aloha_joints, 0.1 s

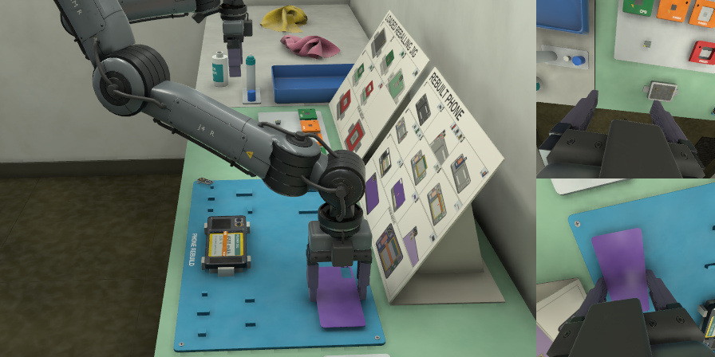R joints 19 11 20 54 -14 -75 81, 497 -443 17, 0 0 -100, -100 -1 0, 70. L joints -15 -3 14 117 11 -101 -28, 330 335 146, 2 -2 -100, -4 -100 2, 94. Torso joints 609. Base. Camera 358 -1350 706, 3 88 -47, 100 -3 -1
[-0.262, -0.056, 0.249, 2.044, 0.194, -1.762, -0.485, 1.00, 0.339, 0.198, 0.351, 0.938, -0.245, -1.312, 1.406, 0.75, 0.609, 0.000, 0.000, 0.000]

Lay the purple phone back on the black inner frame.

[-0.263, -0.056, 0.249, 2.044, 0.194, -1.762, -0.485, 1.00, 0.322, 0.186, 0.363, 0.995, -0.252, -1.351, 1.409, 0.73, 0.609, 0.000, 0.000, 0.000]
